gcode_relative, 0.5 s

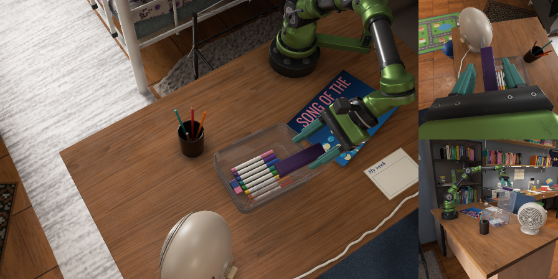R 560 60 338, 39 -64 -66, -75 -64 17, 56. Camera 1067 -18 1172, -50 -14 -85, -23 97 -2

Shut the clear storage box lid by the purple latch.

G91 G1 X3.9 Y-9.2 Z-19.7
